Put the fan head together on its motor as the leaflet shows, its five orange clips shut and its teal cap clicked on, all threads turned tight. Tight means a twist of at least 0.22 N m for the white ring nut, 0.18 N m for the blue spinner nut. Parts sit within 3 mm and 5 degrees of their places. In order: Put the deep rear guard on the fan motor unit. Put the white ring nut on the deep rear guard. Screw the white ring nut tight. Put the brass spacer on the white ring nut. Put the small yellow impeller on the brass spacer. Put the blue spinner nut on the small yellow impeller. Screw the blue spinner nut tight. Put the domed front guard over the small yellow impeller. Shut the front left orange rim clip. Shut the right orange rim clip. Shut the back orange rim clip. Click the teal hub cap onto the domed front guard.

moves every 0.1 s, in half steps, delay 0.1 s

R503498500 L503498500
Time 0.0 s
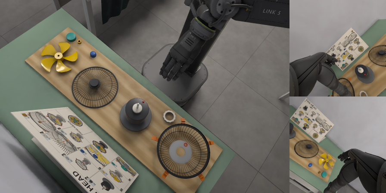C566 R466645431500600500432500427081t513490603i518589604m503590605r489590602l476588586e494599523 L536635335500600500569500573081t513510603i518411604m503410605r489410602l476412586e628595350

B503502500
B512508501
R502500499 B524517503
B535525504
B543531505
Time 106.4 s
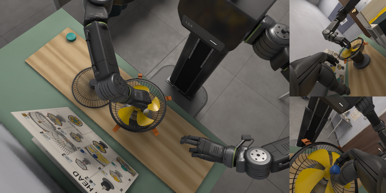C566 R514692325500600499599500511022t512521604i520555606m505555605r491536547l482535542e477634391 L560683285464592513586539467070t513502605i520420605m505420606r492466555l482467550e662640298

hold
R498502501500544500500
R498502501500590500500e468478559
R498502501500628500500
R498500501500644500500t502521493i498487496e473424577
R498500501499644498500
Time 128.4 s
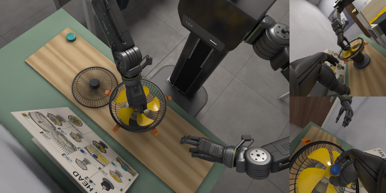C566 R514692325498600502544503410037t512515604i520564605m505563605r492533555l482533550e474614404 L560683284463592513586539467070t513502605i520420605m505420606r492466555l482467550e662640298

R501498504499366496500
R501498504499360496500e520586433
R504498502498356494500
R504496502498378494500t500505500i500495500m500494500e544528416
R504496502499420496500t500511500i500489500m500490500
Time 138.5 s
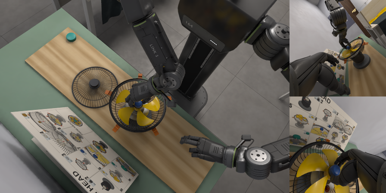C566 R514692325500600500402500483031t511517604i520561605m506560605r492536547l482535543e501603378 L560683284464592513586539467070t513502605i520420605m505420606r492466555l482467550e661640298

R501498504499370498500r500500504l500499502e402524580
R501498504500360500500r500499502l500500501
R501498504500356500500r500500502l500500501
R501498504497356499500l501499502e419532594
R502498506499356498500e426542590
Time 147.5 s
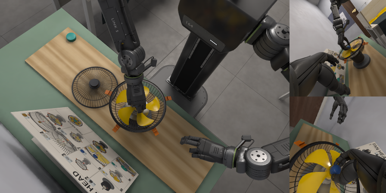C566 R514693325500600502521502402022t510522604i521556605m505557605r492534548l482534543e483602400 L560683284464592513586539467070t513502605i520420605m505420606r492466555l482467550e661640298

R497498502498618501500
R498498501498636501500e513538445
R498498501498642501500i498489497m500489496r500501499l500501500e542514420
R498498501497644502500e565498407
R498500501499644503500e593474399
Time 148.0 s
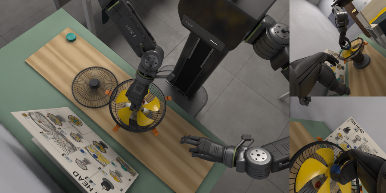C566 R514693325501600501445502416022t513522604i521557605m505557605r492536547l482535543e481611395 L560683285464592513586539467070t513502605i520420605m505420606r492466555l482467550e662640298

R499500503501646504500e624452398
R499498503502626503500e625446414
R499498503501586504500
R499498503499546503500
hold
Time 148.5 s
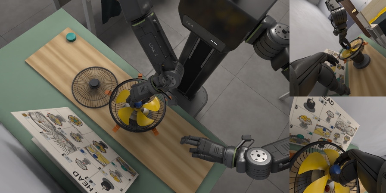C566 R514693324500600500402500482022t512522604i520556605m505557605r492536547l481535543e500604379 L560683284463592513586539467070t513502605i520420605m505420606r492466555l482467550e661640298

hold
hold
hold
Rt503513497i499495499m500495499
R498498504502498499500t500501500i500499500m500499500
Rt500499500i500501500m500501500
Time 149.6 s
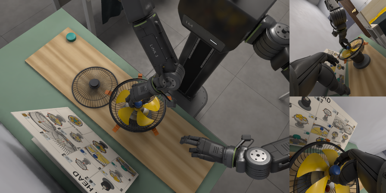C566 R514693325500600500401500484028t512518605i521559605m505559606r492536547l481535543e502603378 L560683284464592513586539467070t513502605i520420605m505420606r492466555l482467550e661640298

R501498504500380500500t501497500i499503500r500499504l500499503e397536573
R501498504499364498500m501501500r500499503l501498505e381550592
R498498504497358499500r500498503
R498498504497358499500t500501500r500498503l501499503
R501496504497356499500e432526588
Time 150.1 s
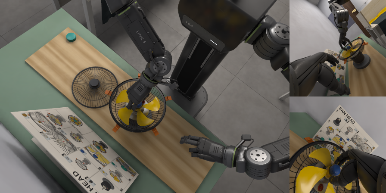C566 R514693325501600502436502423036t513514605i520563605m505563605r492534552l482533548e486607390 L559683285464592513586539467070t513502605i520420605m505420606r492466555l482467550e661640298

R503498505499358498500r500500502l500500501e448526572
R501498504496372498500l500500501
R498496501495390496500e488500525
R496494498493406497500r500501501
R498494494494406499500
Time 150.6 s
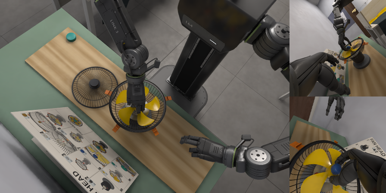C566 R514693326499600503520503402036t513515605i520563605m506564605r492533555l482533550e477610403 L560683285464592513586539467070t513502605i520420605m505420606r492466555l482467550e662640298

R499496496496398498500
R498498501498382497500
R499498506499370496500e487624475
R501496504498360494500
R503496505498356494500e534568419
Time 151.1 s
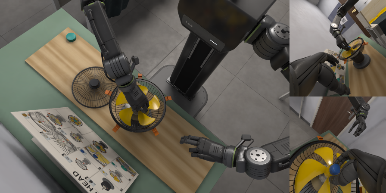C566 R513693325498600502578503438035t513515605i520563605m506563605r492534555l482533550e471628404 L559683285464592513586539467070t513502605i520420605m505420606r492466555l482467550e662640298

R505498504498370494500t500505500i500496500m500495500e544536416
R504498502498412497500t500506500i500490500
Ri500493500m500494500
Rt500505500i500495500m500494500
Rt500501500i500498500m500497500
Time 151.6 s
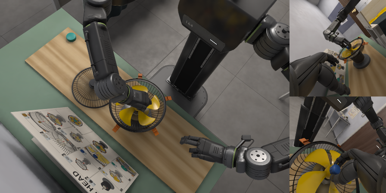C566 R514693324500600500600500507026t513520605i520558606m506559606r492534555l482533550e477636392 L560683284464592513586539467070t513502605i520420605m505420606r492466555l482467550e662639298

R498498504501502502500t500511497i499493498m499496498r500500499l500500499
R498500504501518502500t502521493i499489497m499491496r500500497l500500498
R499500503501556502500t502523492i498488496m499490495l501500498e478486539
R499498503498592501500i498487496m500489496l501500498
R499498503498618501500t502523492i498486496m500488496r500500498l501500498e464458575
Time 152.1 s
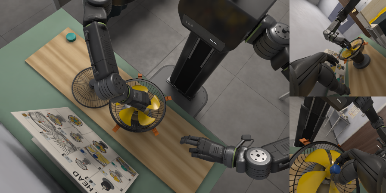C566 R514693325499600501600501501022t512522604i520557605m505557605r492534553l482533548e476636393 L560683284464592513586539467070t513502605i520420605m505420606r492466555l482467550e661639298

R499498503499628498500t503526490i498484495m500487495r500500498e474434571
R499498503499632498500t503528488i498483494m500486494r500500498l500500498
R501498502498624497500t504530488i497483494m500485494r500500498l500500498
R501498502496602498500r500500498e544362494
R501498502496578498500t506530488r500500498l500501498
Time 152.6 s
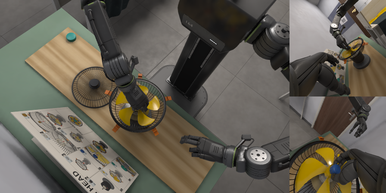C566 R514693325498600502568502427021t511522604i522556605m506557605r492534551l483533546e472622404 L560683285463592513586539467070t513502605i520420605m505420606r492466555l482467550e661640298

R499498503498562497500e597358448
R499498506501554497500e570408464
R499498506502550499500t508529488i497486495m498487494r499501499l500501499
R498498504500538500500
Rt510527490i497487496
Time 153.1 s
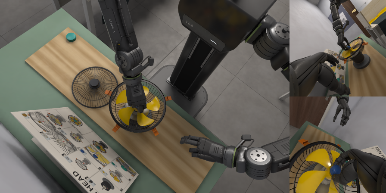C566 R514693325500600501530501405021t508522604i521555605m506557605r492534548l482534544e484600399 L560683284463592513586539467070t513502605i520420605m505420606r492466555l482467550e661640298

hold
Rt511528489i496485495m499485494r500501499l500501499
hold
hold
R499498503500518500500e485524506
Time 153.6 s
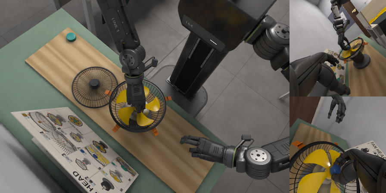C566 R514693325500600500520500402021t511522604i520556605m504557605r492535547l482535543e481603400 L560683284463592513586539467070t513502605i520420605m505420606r492466555l482467550e661640298

R499498503500532500500
R498498501500532500500
hold
hold
hold
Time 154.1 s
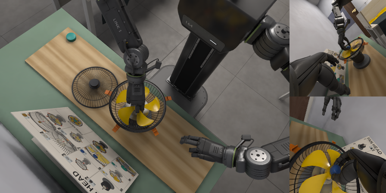C566 R514693325500600500507500400021t511522604i520556605m504556605r492535547l482535542e479607401 L560683285464592513586539467070t513502605i520420605m505420606r492466555l482467550e661640298

hold
hold
R498498504500518500500t511529488i497484494m501487494r500501500
R498498504500532500500
R498498504500532500500
R499498503
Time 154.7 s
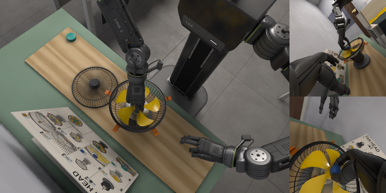C566 R514693325500600500500500400022t511522604i520556605m506557605r492536547l482535542e478609401 L560683284464592513586539467070t513502605i520420605m505420606r492466555l482467550e661640298

Rt511530487i498482494m498485494
hold
Rt512531487
hold
R502498503500506500500t512530488m500487495
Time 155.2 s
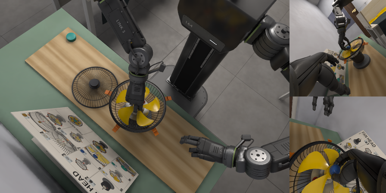C566 R514693325500600500491500400021t510522604i521556605m505556605r492536547l482535542e478610401 L559683285464592513586539467070t513502605i520420605m505420606r492466555l482467550e662640298

R502498503500518500500t512529488m501488495
R502498503500532500500t512527489i496483494m501489496
R502498503500530500500
Rt512526490m499489496
Rt513526490i497484495
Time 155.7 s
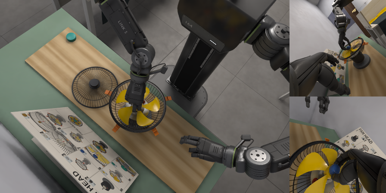C566 R513693325500600500480500402021t510522604i520556605m506556605r492536547l482535542e478610400 L559683284464592513586539467070t513502605i520420605m505420606r492466555l482467550e662640298

hold
hold
hold
R502498503500520500500t514524491m500490496
R502498503500534500500
R504498502500532500500m500491496
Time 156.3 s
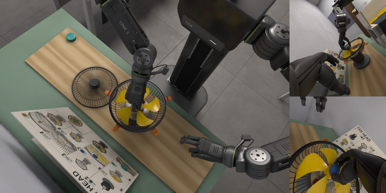C566 R513693325500600500475500403021t510522604i520557606m505556605r492536547l482535542e478611399 L559683285464592513586539467070t513502605i520420605m505420606r492466555l482467550e662640298

R504498502500522500500
hold
hold
hold
hold
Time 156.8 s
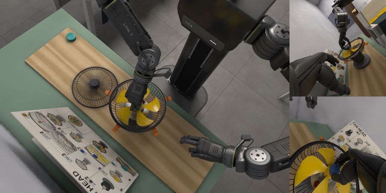C566 R513693325500600500462500408021t510522604i520557606m505555605r492536547l482535542e479611397 L559683285464592513586539467070t513502605i520420605m505420606r492466555l482467550e662640298

R502498503500518500500
R502498503500532500500
R504498502500532500500
hold
R501498502501512502500
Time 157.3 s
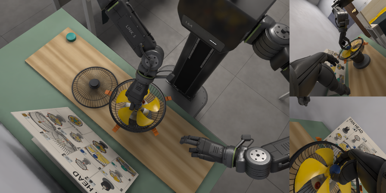C566 R514693325500600500451500413022t515522605i520557606m505556605r492536547l482535542e480612395 L560683284464592513586539467070t513502605i520420605m505420606r492466555l482467550e662640298

Rt509529488i497482493m500487495
Rt509531487i497481493
Rt508531486m500486494
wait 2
R498498504
R496498505e503496498
Re503496498
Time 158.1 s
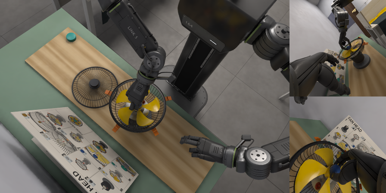C566 R514693325500600501448500414022t515522604i519556606m505556605r492536547l482535542e481612394 L560683284464592513586539467070t513502605i520420605m505420606r492466555l482467550e662640298

Rt507530487m500487495
hold
hold
Rt504516496i499490498m500493498
Rt500501500i500499500m499500500
Rt500499500i500501500m500501500
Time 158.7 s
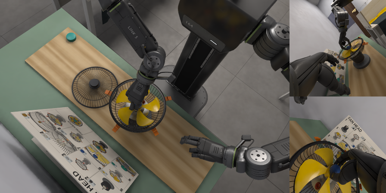C566 R514693325500600501448500414022t515522605i520557606m505556605r492536547l482535542e481611394 L560683284464592513586539467070t513502605i520420605m505420606r492466555l482467550e661640298

R498498504t500499500i499502500m500502500
Rt501499499i499502499
Rt500498500m500503500
Rt499493500i500506500m500506500r500500502l500499503
Rt498495500i500505500m500505500r500499503
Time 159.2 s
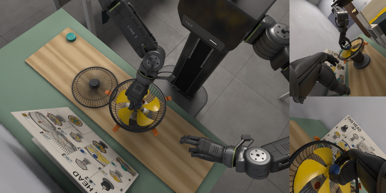C566 R513693325500600501448500415028t515519604i519560605m505559605r492536547l482535542e481611394 L559683285464592513586539466070t513502605i520420605m505420606r492466555l482467550e661640298

Ri500503500m500503500r500497504l501498505
Rt499500500r500498505l500499503
Rr500500503l500500502
Rr500500503l500500501
R499498503l500500501
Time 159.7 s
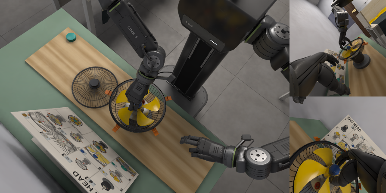C566 R513693325500600501448500415037t513514605i519564605m505564605r492534553l482534547e481611394 L560683285464592513586539467070t513502605i520420605m505420606r492466555l482467550e661640298

R499496503r500500502l500500501
Rl500500501
Rr500500501
R494478509l501499502
R479446519499500498500
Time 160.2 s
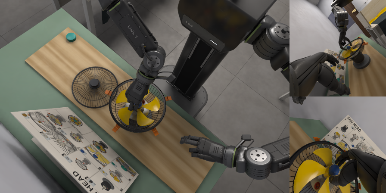C566 R513692325500600501448500415036t513515605i519564605m505564605r492534555l482534549e481611394 L560683284464592513586539467070t513502605i520420605m505420606r492466555l482467550e661640298

R454434536t499495500i500505500m500505500e478462574
R424446559t499493500i500507500m500507500e465472601
R401472575
R388490584500498500500e444528638
R383502588t500499500e444558645
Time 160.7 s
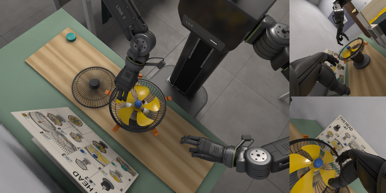C566 R502683333501600500448500415049t512509605i520570605m505570605r492534555l482533550e476606408 L560683285463592513586539467070t513502605i520420605m505420606r492466555l482467550e661640298

R383512588e451576648
R388532584e461590638
R396558579e476588616
R409586570e483596592
R424608559
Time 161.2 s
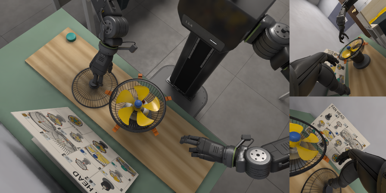C566 R480688349501600500449500414050t512508605i520571605m505570605r492534555l482533550e467620436 L560683285464592513586539467070t513502605i520420605m505420606r492466555l482467550e662640298

R436620551
R444628546499498503500
R456610538e499566523
R474572525
R487534513500500500500
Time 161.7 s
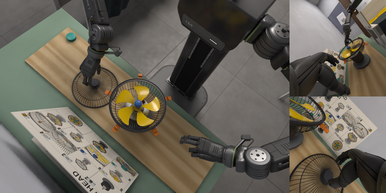C566 R468711358500600500449500414050t512508605i520571605m505570605r492534555l482533550e466635445 L559683285464592513586539467070t513502605i520420605m505420606r492466555l482467550e661639298

hold
hold
R501500502
hold
R501508502
R504522499498498501500
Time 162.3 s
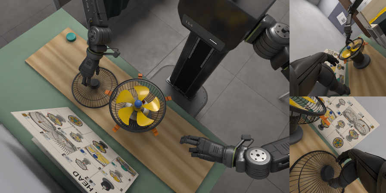C566 R467714358500600500449500414050t512508605i520571605m505570605r492534555l482533550e466638447 L559683285464592513586539467070t513502605i520420605m505420606r492466555l482467550e661639298

R503534498
R503534498
R502530499
R503526501
R502522503
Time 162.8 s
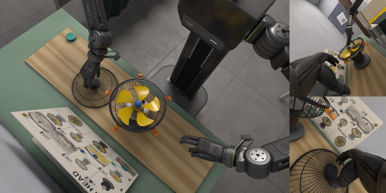C566 R467719358500600500450500413050t512508605i520571605m505570605r492534555l482533550e466641445 L559683285464592513586539467070t513502605i520420605m505420606r492466555l482467550e661639298

hold
hold
hold
Rt500504500i500495500m500495500
hold
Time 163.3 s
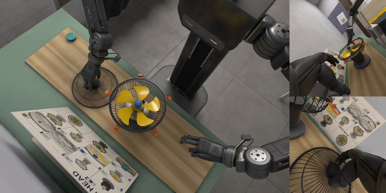C566 R467722358500600499450499413050t512508605i520571605m505570605r492534555l482533550e466642444 L559683285464592513586539467070t513502605i520420605m505420606r492466555l482467550e661639298

Rt500504500m500495500
Rt500504500i500495500m500495500
Rt500504500i500495500m500495500
Rt500504500i500495500m500495500
Rt500505500i500495500m500495500
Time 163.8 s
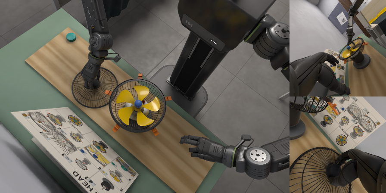C566 R467722358500600499450500413037t512514605i519564605m505563605r492534555l482533550e466642444 L559683285464592513586539467070t513502605i520420605m505420606r492466555l482467550e661639298

Rt500501500i500495500m500499500
R501500502t500504499i500498499m500498499
Rt501511498i500496499m500495498r500500498l500500498
Rt502518496i499493498m500492497
Rt501516497r500500497
Rt501516497i499492499m500492498l501500498
Rr500500498
Rt501517496i499491498r500500498l501500498
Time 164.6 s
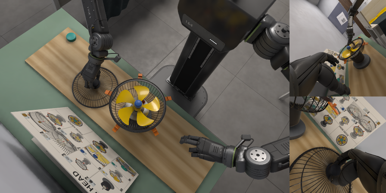C566 R467722358500600499450500413031t513516604i520560605m505560605r492534552l483533548e466642444 L559683285464592513586539467070t513502605i520420605m505420606r492466555l482467550e661639298

Rm500492498r500500498l500500498
Rr500500498
Rt502518496m499491497r500500498l500500498
Rr500500498
Rt502519496i499491498r500501498l500501498
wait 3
Rr499501499l500501499
hold
R502500499
hold
hold
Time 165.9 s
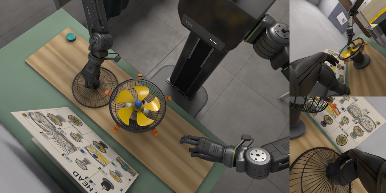C566 R467722358500600499450500413031t512516605i520560605m505560605r491535547l482535543e466642444 L559683285464592513586539467070t513502605i520420605m505420606r492466555l482467550e661639298

hold
R499472503502496499500
R496444505503490501500
R480412516501482502500
R466392528500476500500
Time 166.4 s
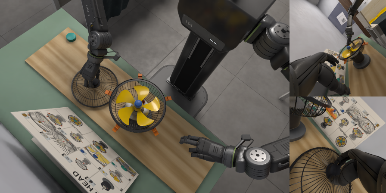C566 R467718358500600500453500412031t513516605i520560605m504560605r491535547l482535543e466641445 L559683285464592513586539467070t513502605i520420605m505420606r492466555l482467550e661639298

R468376527500472500500
R476364519499468498500
R490358510500468500500
R500356500500466500500t500519496r500501500
R521364485500464500500
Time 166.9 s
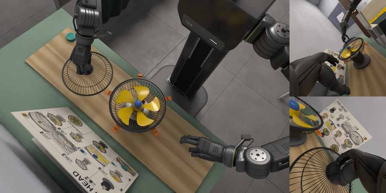C566 R462694362500600500470500405031t513516605i520560605m504560605r491535547l482535543e468632456 L559683285464592513586539467070t513502605i520420605m505420606r492466555l482467550e661639298

R544380469499462498500
R573414450500462500500
R596448434500464500500
R610474424500466500500
R617488420499466498500e489464403
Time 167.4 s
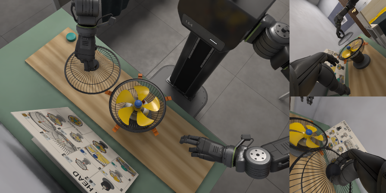C566 R473675354499600500494500400031t512516605i520560605m504560605r491536547l482535543e468626453 L559683285464592513586539466070t513502605i520420605m505420606r492466555l482467550e661639298

R619496418499468498500
R619498418499468498500
R619498418500468500500
R619498418499468498500
R619500418499468498500e517482377
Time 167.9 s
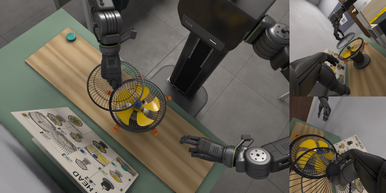C566 R495674338499600501515501401031t512516605i520560605m504560605r491536547l482535543e467620433 L559683285464592513586539466070t513502605i520420605m505420606r492466555l482467550e661640298

R614504422499470498500e522488383
R590524440499472498500e519502404
R560542461497476499500
R531540481497482499500t502519495i499490498m501492498
hold
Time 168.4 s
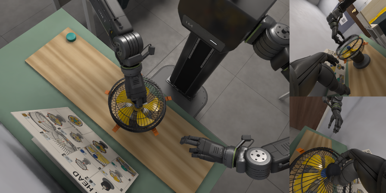C566 R514679324500600501535501406031t512516605i520560605m505560605r491536547l482535543e470619411 L560683284464592513586539467070t513502605i520420605m505420606r492466555l482467550e662640298

hold
hold
hold
hold
R499504503
R497510502
